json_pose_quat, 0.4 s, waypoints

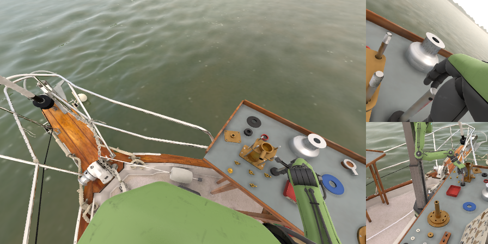R 440 -433 120, 11 -11 -99, 73 -66 15, 72, tips 15 3 125, 24 90 126, 7 90 126, -10 41 64. Base. Camera 116 24 772, 52 19 -83, 34 -94 0
{"arm": {"position": [0.440, -0.433, 0.120], "rotation": [0.071, 0.912, 0.403, 0.030], "gripper": 0.072, "thumb": [0.015, 0.003, 0.125], "index": [0.024, 0.090, 0.126], "middle": [0.007, 0.090, 0.126], "ring": [-0.010, 0.041, 0.064]}, "base": [0.000, 0.000, 0.000]}

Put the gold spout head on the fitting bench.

{"arm": {"position": [0.440, -0.433, 0.128], "rotation": [0.071, 0.915, 0.395, 0.029], "gripper": 0.074, "thumb": [0.015, 0.002, 0.125], "index": [0.024, 0.091, 0.126], "middle": [0.006, 0.091, 0.126], "ring": [-0.010, 0.040, 0.066]}}
